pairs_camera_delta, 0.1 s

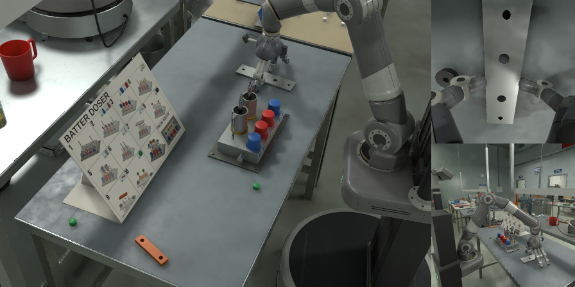R 184 -245 1987, -3 72 69, 48 -60 65, 49, tips 0 -37 159, 30 125 157, 0 35 160, -30 123 159. Base. Camera 2017, 3 -72 -69

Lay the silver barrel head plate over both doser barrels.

position x=+0 y=-1 z=-1 grip=-16 thumb thumb_x=+0 thumb_y=+1 thumb_z=+4 index index_x=+0 index_y=-6 index_z=+5 middle middle_x=+0 middle_y=-6 middle_z=-1 ring ring_x=+0 ring_y=-2 ring_z=+1
